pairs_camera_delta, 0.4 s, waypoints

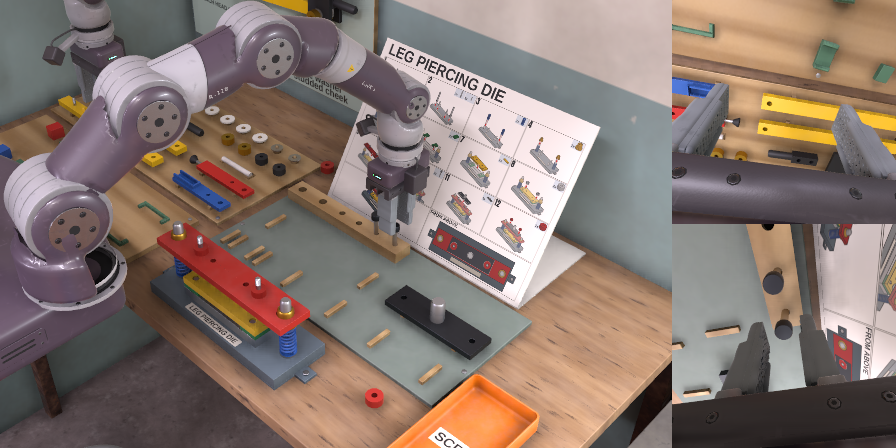R 96 -6 1420, 0 79 61, 71 -43 56, 30. L -402 -210 1550, 1 79 62, -71 -43 56, 94. Base. Camera 934, 0 -79 -61

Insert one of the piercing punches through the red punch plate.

R: position x=+0 y=+5 z=+3 rotation rx=+0.0 ry=+0.3 rz=-0.4 | L: position x=+0 y=+0 z=+0 | base forward=+0 left=+0 turn_left=+0.0
